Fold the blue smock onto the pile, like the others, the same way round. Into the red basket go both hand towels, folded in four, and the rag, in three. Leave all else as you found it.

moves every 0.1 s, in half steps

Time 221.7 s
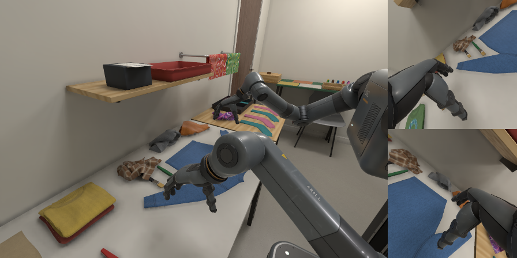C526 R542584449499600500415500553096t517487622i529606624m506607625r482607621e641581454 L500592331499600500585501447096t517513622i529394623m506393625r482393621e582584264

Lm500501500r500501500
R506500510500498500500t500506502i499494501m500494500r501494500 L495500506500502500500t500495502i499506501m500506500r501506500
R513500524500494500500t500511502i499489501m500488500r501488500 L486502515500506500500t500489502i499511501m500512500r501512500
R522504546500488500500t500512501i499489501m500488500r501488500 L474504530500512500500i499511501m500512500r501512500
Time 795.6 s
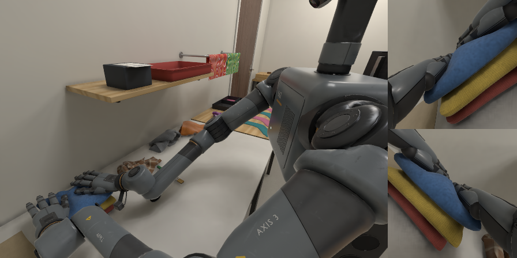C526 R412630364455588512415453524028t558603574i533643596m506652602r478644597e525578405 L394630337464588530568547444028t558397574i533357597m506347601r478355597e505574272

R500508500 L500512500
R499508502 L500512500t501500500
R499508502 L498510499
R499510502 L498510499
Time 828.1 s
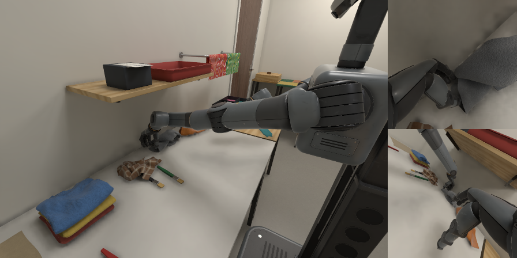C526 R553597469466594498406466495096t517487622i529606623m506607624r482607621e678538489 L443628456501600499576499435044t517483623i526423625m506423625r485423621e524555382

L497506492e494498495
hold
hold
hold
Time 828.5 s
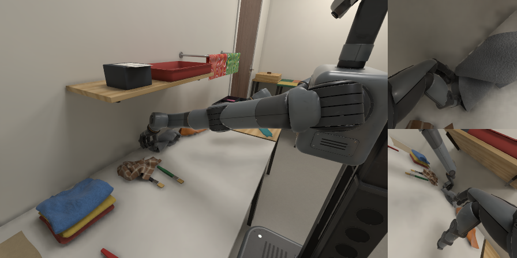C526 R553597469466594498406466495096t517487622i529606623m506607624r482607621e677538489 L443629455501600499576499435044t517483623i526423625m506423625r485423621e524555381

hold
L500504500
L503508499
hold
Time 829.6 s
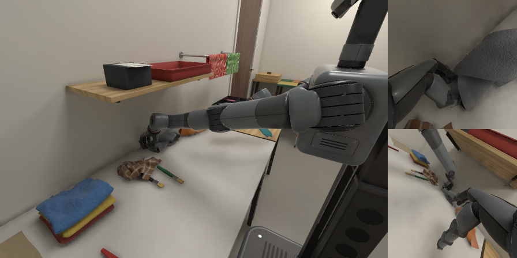C526 R553597469466594498406466495096t517487622i529606623m506607624r482607621e677538489 L443630455501600499576499435043t517483624i526423625m506423625r485423621e524555381

L500506500500502500500
L500506500t500502500
hold
hold
Lt500497500i500505500m500505500r500503500
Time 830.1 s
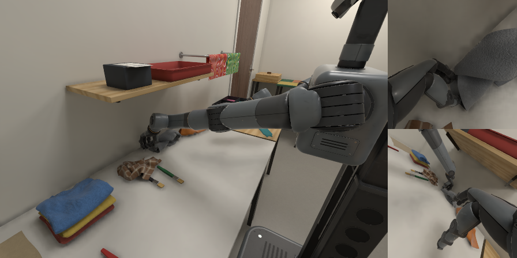C526 R553597469466594498406466495096t517487622i529606623m506607624r482607621e677538489 L443630455501600499575499434043t517483624i526423625m506423625r485423621e523555381

Lt500495500i499506500m500506500r500504500
L501506498r500504500
Lt500495500i499506500m500506500r500504500
Lt500495500i499506500m500506500r500504500
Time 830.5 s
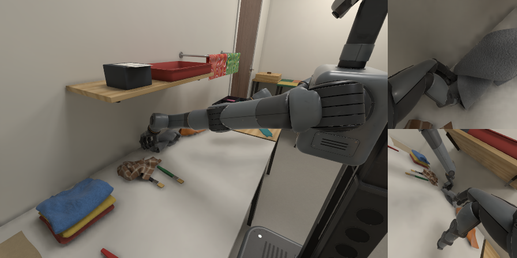C526 R553597469466594498406466495096t517487622i529606623m506607624r482607621e677538489 L443630455501600499575498434034t516480624i526430625m506429625r485427621e523555381

L498508499t500495500i499506500m500506500r500504500
Lt500494500i499506500m500506500r500504500
Lt501494500i499506500m500506500r500504500
Lt501493500i499507500m500506500r500504500
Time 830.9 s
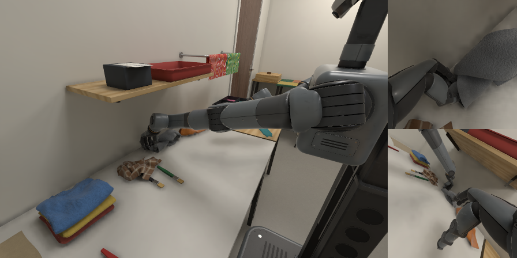C526 R554597469466594498406466495096t517487622i529606623m506607624r482607621e677538489 L443630455501600499575498434023t516477624i525437625m506437625r486432621e523555381

Lt501493499i499507499m500506499r500504500
Lt500492499i499507499m500506499r500504500
Li499506500m500506500r500504500
Lt500494500i500505500r500504500
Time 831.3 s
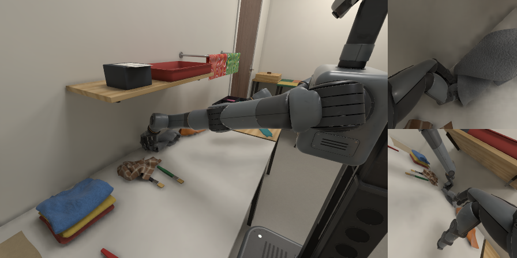C526 R554597469466594498406466495096t517487622i529606623m506607624r482607621e677538489 L443630455501600499575498434010t516471624i524445625m506444624r486437621e523555381

Lt501494500i499506500m500505500r500504500
Lt501499500i499506499m500506500r500504500
Lm500506500r500504500
Lt501492499m500501499r501506500
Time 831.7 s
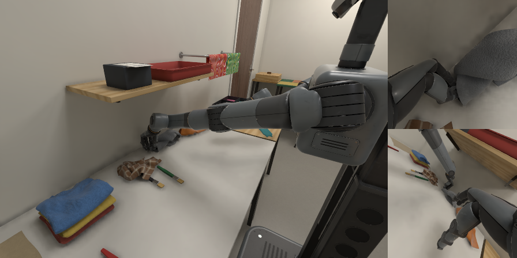C526 R554597469466594498406466495096t517487622i529606623m506607624r482607621e677538489 L443630455501600499575499434005t516471624i524449625m506449626r486442621e523555381

L500508500t503476492i499512495m500505496r501511500
Lt505461484i498520491m500509494
Lt507456477i498525487m500512493
L498506499
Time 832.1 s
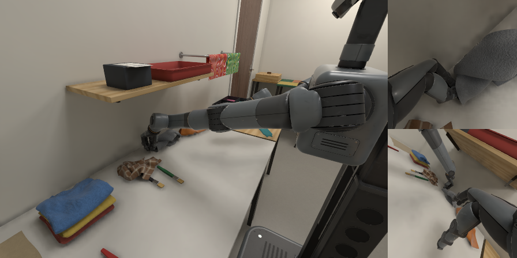C526 R554597469466594498406466495096t517487622i529606623m506607624r482607621e677538489 L443630455501600499575498434001t516467624i524451625m506450624r487452621e523555381

Lt507457477m500513493
L501508498i498525486
Lt507457477
L502506496i498526486
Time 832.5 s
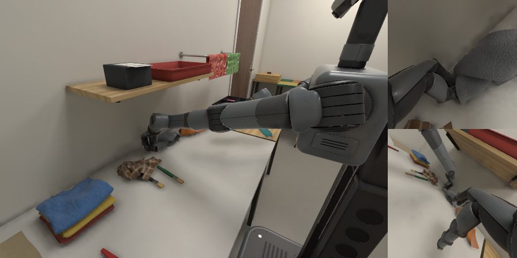C526 R554597469466594498406466495096t517487622i529606623m506607624r482607621e677538489 L443630455501600499575498434000t515466623i524450625m506450624r487453621e523555381

hold
L504508497
Le468508460
L504508497
